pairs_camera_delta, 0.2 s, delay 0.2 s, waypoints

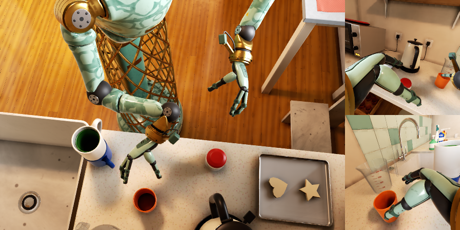R -86 175 879, 9 97 24, -99 11 -8, 81, tips 12 -8 104, 18 87 105, 4 86 105. L 140 -41 883, -65 70 29, -58 -70 40, 81, tips 13 10 103, 18 -87 105, 4 -89 106. Camera 1880, 0 -36 -93

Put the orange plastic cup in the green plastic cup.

R: position x=+10 y=+52 z=+23 rotation rx=+0.0 ry=-0.4 rz=-1.3 thumb thumb_x=+0 thumb_y=+0 thumb_z=+0 index index_x=+0 index_y=+0 index_z=+0 middle middle_x=+0 middle_y=+1 middle_z=+0 | L: position x=+0 y=+1 z=+0 rotation rx=+0.0 ry=+0.1 rz=+0.3 thumb thumb_x=+0 thumb_y=+1 thumb_z=+0 index index_x=+0 index_y=-1 index_z=+0 middle middle_x=-1 middle_y=-1 middle_z=+0
